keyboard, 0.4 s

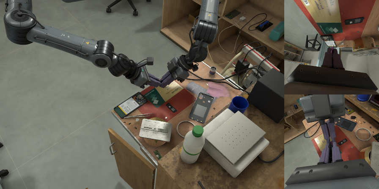R 50 806 666, 68 71 18, 26 -1 -97, 11. L 79 824 673, -65 74 -17, 26 0 -97, 8. Camera 1696, -1 80 60, 100 1 0

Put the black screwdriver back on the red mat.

R> z15 L> x3
